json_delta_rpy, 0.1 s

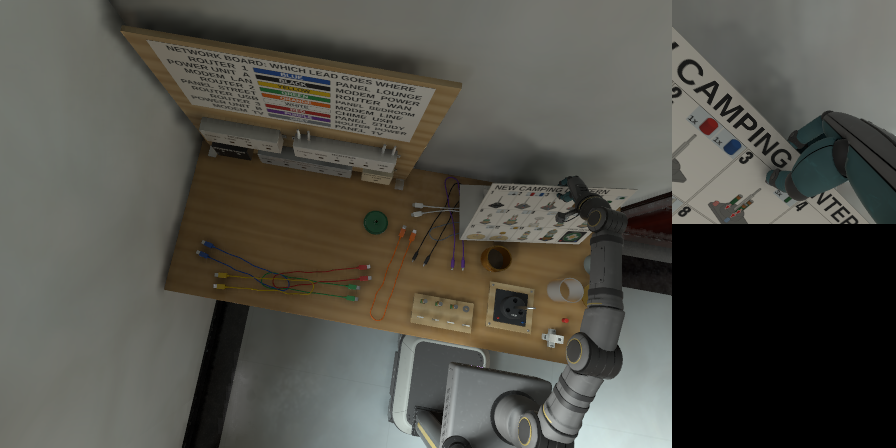R 712 -9 264, 10 1 -100, 99 7 10, 1, tips 12 30 103, 18 44 105, 4 45 104. Base. Camera 293 585 1356, 19 2 -98, 17 -98 1

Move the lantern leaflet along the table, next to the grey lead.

{"arm": {"grip": 0.04, "thumb": {"thumb_x": -0.1, "thumb_y": -1.5, "thumb_z": 0.2}, "index": {"index_x": 0.0, "index_y": 1.4, "index_z": 0.2}, "middle": {"middle_x": 0.0, "middle_y": 1.8, "middle_z": 0.5}}}
